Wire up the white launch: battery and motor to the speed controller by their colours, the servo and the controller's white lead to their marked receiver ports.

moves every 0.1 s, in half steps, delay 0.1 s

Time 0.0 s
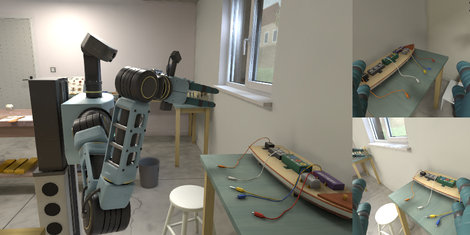C512 R510517416558516580579513440112t519434631i519566631m481566631r481434631e458582372 L507525546565523428425510435112t519566631i519434631m481434631r481566631e434578600

R498498500 L498500500
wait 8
R496500500t500501500i500499500m500499500r500501500
R489498493t500512500i500488500m500488500r500512500
R484496484
R486496484t500511500i500489500m500489500r500511500
Rt500511499i500490499m500490499r500510499
Rt500511497i500490499m500490499r500510499
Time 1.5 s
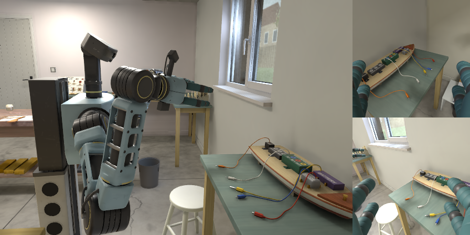C512 R508517414558516580579513440087t519449631i519552632m481552632r481448632e458582372 L507525546565523428425510435112t519566631i519434631m481434631r481566631e434578600

Rt500511492i500489495m500489495r500511495 L498498502
Rt500516484i500488488m500488488r500512488
Rt500515484i500483483m500483483r500517483
Rt500512487i500486484m500486484r500514484
Rt500509492i500489488m500489488r500511488
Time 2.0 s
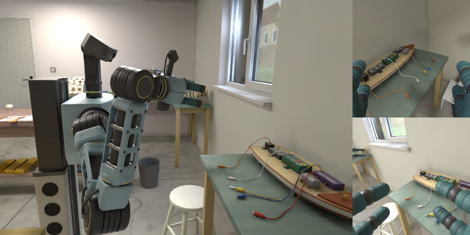C512 R508517414558516580579513440044t519472613i519531617m481531617r481469617e458582372 L507525547565523428425510435112t519566631i519434631m481434631r481566631e434578600

R496498501t500507496i500492493m500492493r500508493
Rt500503498i500493496m500493496r500507496
Rt500503499i500498498m500498498r500502498
R496498500i500498499m500498499r500502499
R496498500i500497498m500497498r500503498
Rt500503498i500494497m500494497r500506497
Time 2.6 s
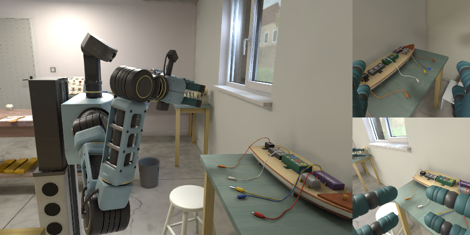C512 R508517414558516580579513440028t519479609i519523609m481523609r481477609e458582372 L507525547565523428425510435112t519566631i519434631m481434631r481566631e434578600

Rt500500501i500499500m500499500r500501500
Rt500499501r500500501 B500500502
Rt500499501 B500500507
Ri500501501m500501501 B500500515
B501500524
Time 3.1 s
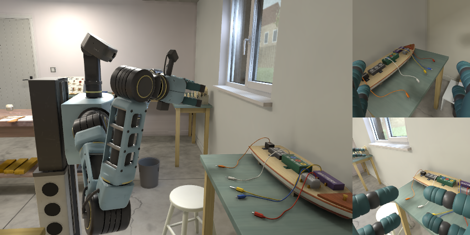C512 R508517415557516581580513441026t519479609i519521609m481521609r481479609e460582373 L506525548566523429426510434112t519566631i519434631m481434631r481566631e432578601

B501501533
B501501541
B501501548
B501500555
B501501562
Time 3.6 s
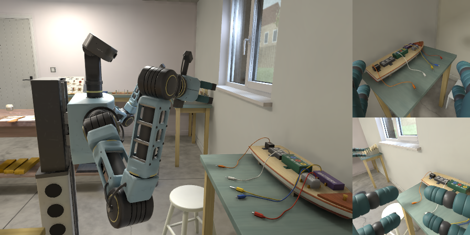C512 R517517430545516588587513453026t519479609i519521609m481521609r481479609e477582383 L497525562575523439435510424112t519566631i519434631m481434631r481566631e414578604

B501501568
B501501573
B501501577
B502501581
B502501584
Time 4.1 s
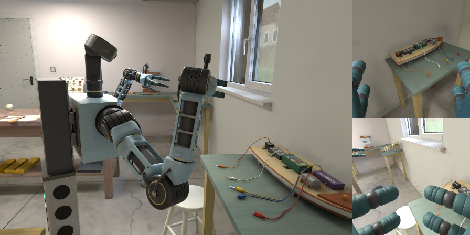C512 R527517461521516596596513476026t519479609i519521609m481521609r481479609e500582406 L474525583589523460457510410112t519566631i519434631m481434631r481566631e382578603

B502501586
B501501587
B501501588
B502501588
B502501586
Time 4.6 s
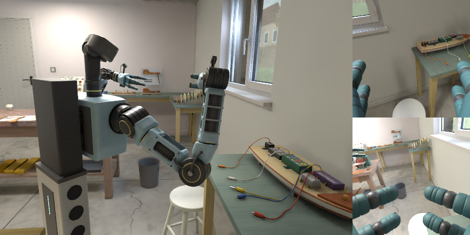C512 R528517500491516598599513507026t519479609i519521609m481521609r481479609e520582440 L440525600597523489486510401112t519566631i519434631m481434631r481566631e346578591

B502501584
B501501581
B501501577
B501501572
B502501567
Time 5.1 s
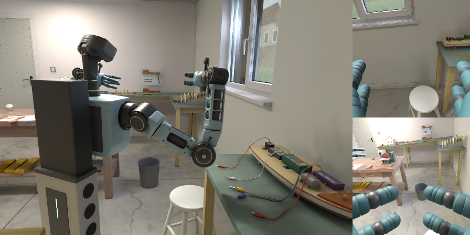C512 R518517536463516591593513535026t519479609i519521609m481521609r481479609e527582475 L405525606596523517515510402112t519566631i519434631m481434631r481566631e318578570

B502501561
B501501555
B501501548
B501500540
B500500532
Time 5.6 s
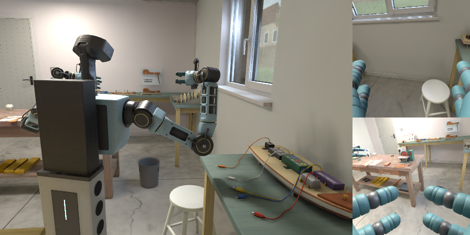C512 R505517558445516582584513553026t519479609i519521609m481521609r481479609e527582499 L380525604590523536535510407112t519566631i519434631m481434631r481566631e303578553

B500500524
B500500515
B500500507
L500500498
hold
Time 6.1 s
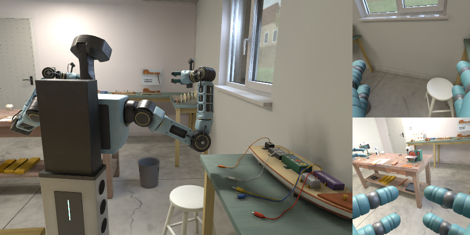C512 R500517564440516579580513558026t519479609i519521609m481521609r481479609e526582505 L373525602588523542541510409112t519566631i519434631m481434631r481566631e300578548

hold
hold
R493484479503496506500
R487470456504490513500
R481452427509482521500
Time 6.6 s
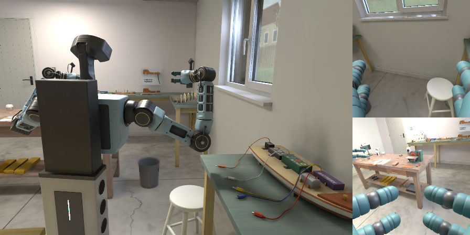C512 R499515562438513578579515560026t519479609i519521609m481521609r481479609e526582505 L373525602588523542540510409112t519566631i519434631m481434631r481566631e300578548

R478440405511476526500
R476436388514470530500
R477438376514466530500
R482444371516464530500
R486450367516464530500
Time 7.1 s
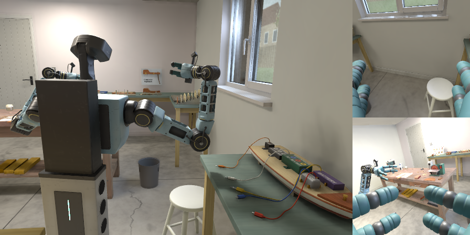C512 R495502539424493565562523575026t519479609i519521609m481521609r481479609e526581508 L373525602588523542540510409112t519566631i519434631m481434631r481566631e300578548

R491456364516462530500
R493464362517460528500
R497472361517460526500e494504513
R501480361517458526500
R507486364517458526500
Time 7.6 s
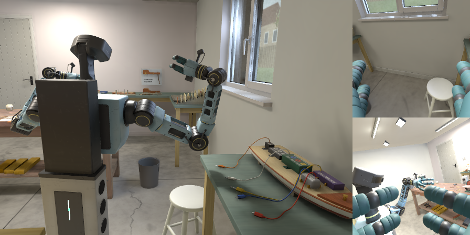C512 R494494511414470541535524591026t519479609i519521609m481521609r481479609e525581511 L373525602588523542540510409112t519566631i519434631m481434631r481566631e300578548

R511492366519456525500
R514500369519456523500
R516506371520456521500
R520512373520456521500
R521516376520456519500
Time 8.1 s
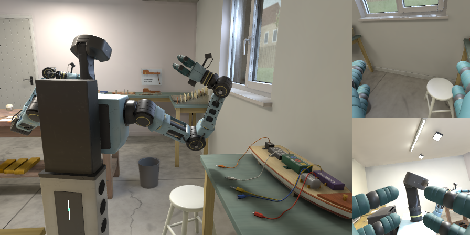C512 R497494484413452510503515599026t519479609i519521609m481521609r481479609e523582516 L373525602588523542540510409112t519566631i519434631m481434631r481566631e300578548

R525522380520456519500e487510521
R529526383520454517500
R530532387520454517500
R532534391522454515500
R533540397523454513500
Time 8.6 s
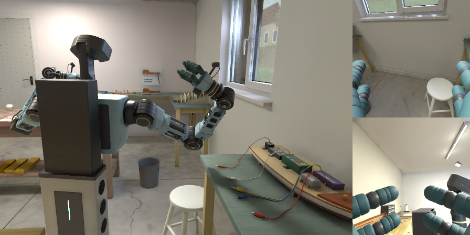C512 R503499459421443477472500596026t519479609i519521609m481521609r481479609e521584520 L373525602588523542540510409112t519566631i519434631m481434631r481566631e300578548

R536542402523454513500
R538546406523454513500
R541550410523454511500
R543554417523454511500
R544556423523454509500
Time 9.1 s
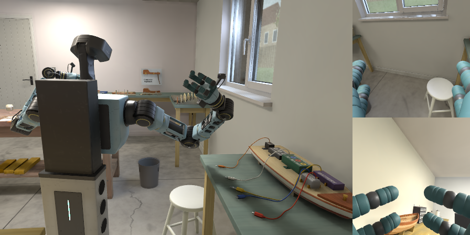C512 R512509440439442446444483581026t519479609i519521609m481521609r481479609e518584525 L373525602588523542540510409112t519566631i519434631m481434631r481566631e300578548

R545558429523454509500
R546560435523454509500
R550562442523454509500
R551564446525454509500
R553564450525456509500
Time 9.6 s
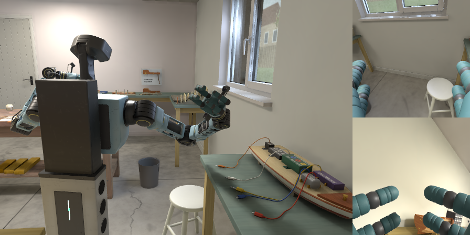C512 R522521426464449422424468556026t519479609i519521609m481521609r481479609e514583531 L373525602588523542540510409112t519566631i519434631m481434631r481566631e300578548

R552566454525456507500
R553568460525456507500
R553568466527456507500
R554568470528456505500
R555568477528458505500
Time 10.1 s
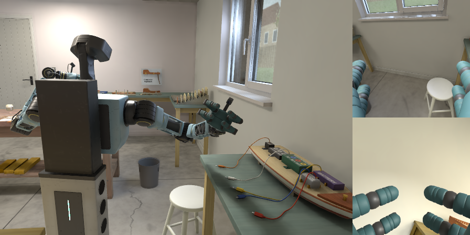C512 R534535418493464407413456524026t519479609i519521609m481521609r481479609e513579537 L373525602588523542540510409112t519566631i519434631m481434631r481566631e300578548

R557570483530458504500
R558570487530458506500
R557570493532458504500
R559568497532460504500
R558568503532460504500
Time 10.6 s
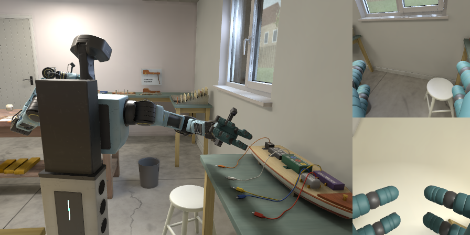C512 R547550416522484404413452488026t519479609i519521609m481521609r481479609e514569541 L373525602588523542540510409112t519566631i519434631m481434631r481566631e300578548

R558566507534462504500
R555566509534462504500
R551564510536464504500
R545562514538466503500e522402483 Le500502500
R538562515540468503500e521398476
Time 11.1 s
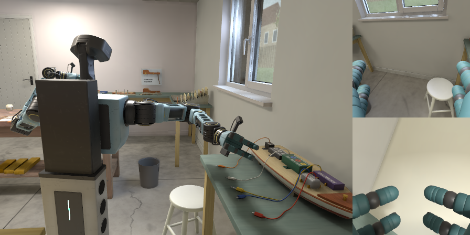C512 R559565418546508412422456455026t519479609i519521609m481521609r481479609e518552541 L373525602588523542540510409112t519566631i519434631m481434631r481566631e300578548

R532558516540470505500
R524558515542470505500
R516556516543474507500
R510556517545476508500
R506552519545480510500
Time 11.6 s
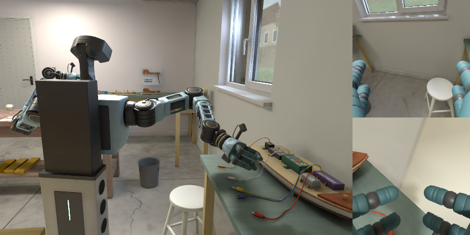C512 R565577423561534429435471430026t519479609i519521609m481521609r481479609e522534533 L373525602588523542540510409112t519566631i519434631m481434631r481566631e300578548

R505550521545482512500
R503550523547486514500
R503548525546488516500
R501550528546490516500
R500550530546492518500
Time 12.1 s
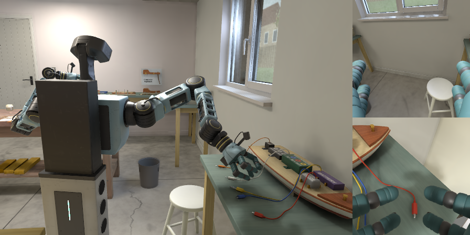C512 R566588428563560451445490417026t519479609i519521609m481521609r481479609e523522523 L373525602588523542540510409112t519566631i519434631m481434631r481566631e300578548

R502552534546492520500
R501552538546494522500
R503550543543494524500
R502550547543496525500
R504546549541496527500
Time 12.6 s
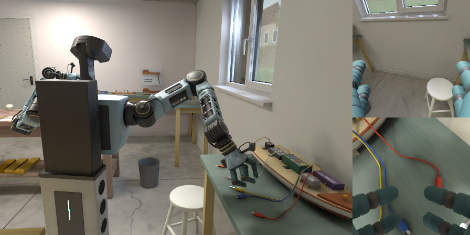C512 R566600438554581476448509415026t519479609i519521609m481521609r481479609e524517515 L373525602588523542540510409112t519566631i519434631m481434631r481566631e300578548

R504542551541498527500
R504534547535498527500
R503528543531500524500
R502520534526500521500
R503512529518500516500
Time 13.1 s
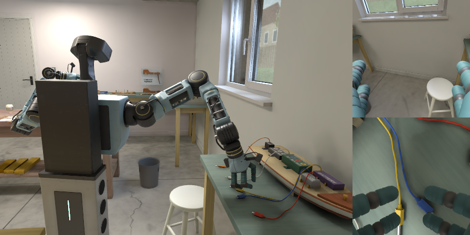C512 R567607448538592498446520418026t519479609i519521609m481521609r481479609e525518511 L373525602588523542540510409112t519566631i519434631m481434631r481566631e300578548

R500506516511500509500
hold
hold
R500500498502500500500
hold
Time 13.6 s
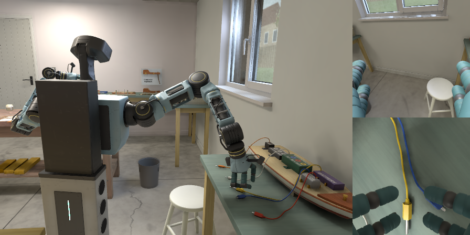C512 R567608450534594502445522419026t519479609i519521609m481521609r481479609e526519511 L373525602588523542540510409112t519566631i519434631m481434631r481566631e300578548

hold
hold
R500508504497492510500
R501516510495484522500
R504526517494476532500
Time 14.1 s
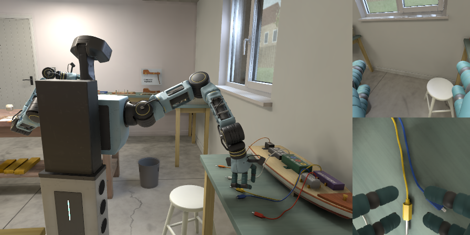C512 R567610451529596503447519417026t519479609i519521609m481521609r481479609e526520511 L373525602588523542540510409112t519566631i519434631m481434631r481566631e300578548

R505530521494472535500
R505534521493470537500
R504534519494472535500
R502536514495478528500
R501538510496486520500
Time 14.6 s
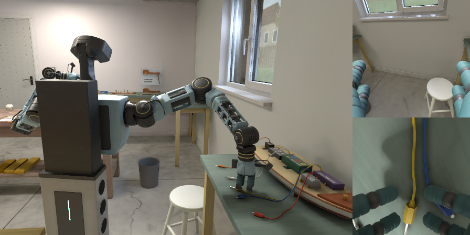C512 R568617455504600501462503408026t519479609i519521609m481521609r481479609e529526511 L373525602588523542540510409112t519566631i519434631m481434631r481566631e300578548

R500528504497492510500
hold
hold
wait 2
R498502498
R498500498t500504500i500495500m500495500r500504500
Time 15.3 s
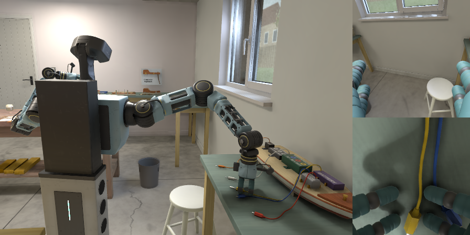C512 R568620456500600500465499406026t519479609i519521609m481521609r481479609e530528511 L373525602588523542540510409112t519566631i519434631m481434631r481566631e300578548

Rt500505500r500505500
Ri500495500m500495500
Rt500505500i500495500m500495500r500505500
Rt500505500i500495500m500495500r500505500
Ri500495500m500495500
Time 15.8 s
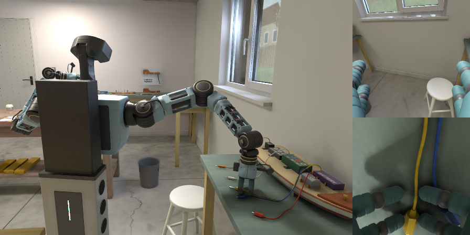C512 R568620456500600500465500406011t519487609i519514609m481515609r481485609e530528511 L373525602588523542540510409112t519566631i519434631m481434631r481566631e300578548

Rt500505500i500495500m500501500r500499500
Rt500505501i500495501
Ri500495501
Rt500505500i500495500
Rt500505500i500495500
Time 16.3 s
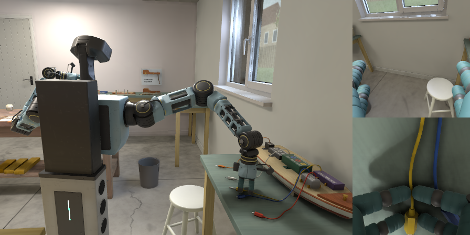C512 R568620456500600500465500406000t519493610i519508610m481515609r481484609e530528511 L373525602588523542540510409112t519566631i519434631m481434631r481566631e300578548

Rt500506499i500494499
Rt500502498i500497498m500498499r500502499
Rt500503497i500494496m500494498r500505498
R500502500r500506498
R500498500t500504497i500494496
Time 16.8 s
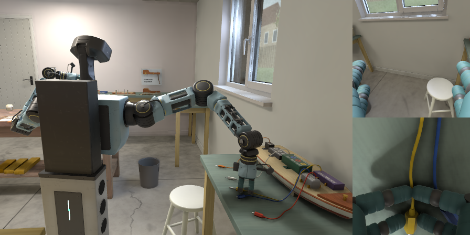C512 R568619456500600500465500406000t519494610i519508610m481513608r481487608e530528511 L373525602588523542540510409112t519566631i519434631m481434631r481566631e300578548

R500496500
R498492498r500503498
R498488498
R498484498500500498500
R498478498501498494500
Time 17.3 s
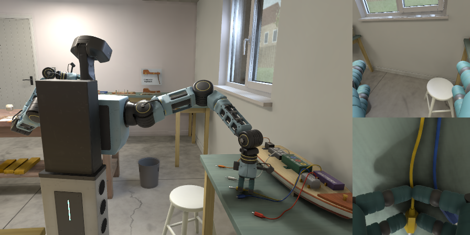C512 R568618456500600500465500406000t519494610i519508610m481513609r481487609e529528512 L373525602588523542540510409112t519566631i519434631m481434631r481566631e300578548

R500470498499498490500
R500466500498498486500
R498474498
hold
hold
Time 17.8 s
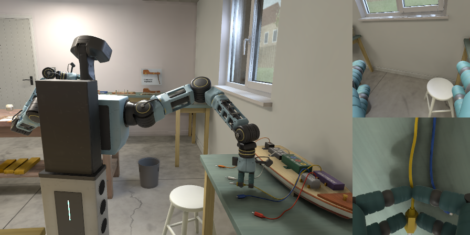C512 R568613456507600499466501406000t519494610i519508610m481513609r481487609e527524514 L373525602588523542540510409112t519566631i519434631m481434631r481566631e300578548

hold
hold
hold
R520478498497496490500
R544458499495494477500
R571436499492492465500e487470508
